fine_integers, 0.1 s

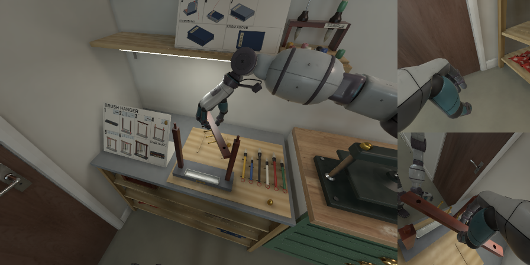R 606 -75 1126, 3 -5 -100, -20 98 -6, 20, tips 22 37 153, 30 76 154, 5 77 154. L 215 324 365, 25 1 -97, -25 -97 -7, 40, tips 21 -27 153, 30 -88 154, 6 -88 155. Base. Camera 131 -3 1537, 72 -2 -70, -3 -100 0
60590,-7463,112634,-3067,31000,-880,1963,2154,3692,15263,2995,7649,15441,503,7740,15422,21516,32378,36519,-30504,3966,-3928,4044,2145,-2735,15345,2969,-8849,15444,596,-8790,15491,0,0,0

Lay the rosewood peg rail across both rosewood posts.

58918,-5566,115498,-7104,30433,-651,474,2555,7276,13860,2897,5313,14501,583,6570,14936,21486,32381,36492,-30511,3967,-3920,4030,2159,-2733,15347,2967,-8799,15462,591,-8816,15449,6,-11,-5
